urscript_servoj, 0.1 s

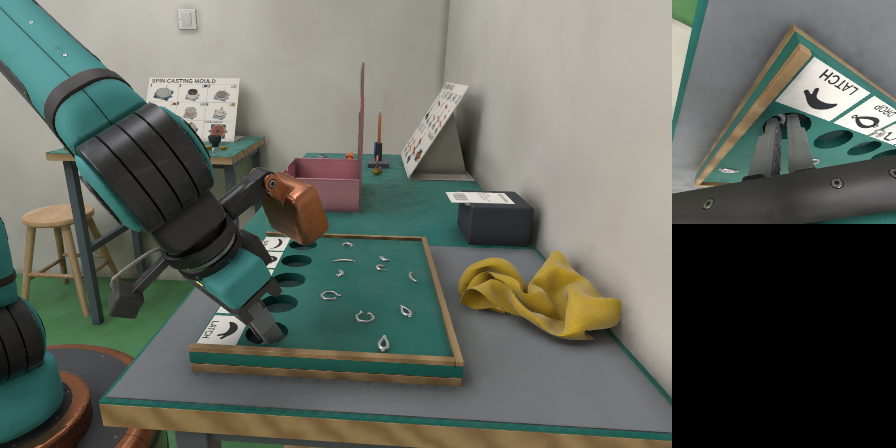R joints 12 -2 121 33 59 -94, 626 -12 28, 20 43 -88, -91 42 0, 9. Camera 870 -389 303, -37 87 -32, 92 40 1
servoj([0.2062, -0.0277, 2.1061, 0.5765, 1.0212, -1.6367])
rq_move(235)

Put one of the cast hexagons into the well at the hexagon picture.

servoj([0.2045, -0.0374, 2.0867, 0.5670, 1.0447, -1.6168])
rq_move(233)
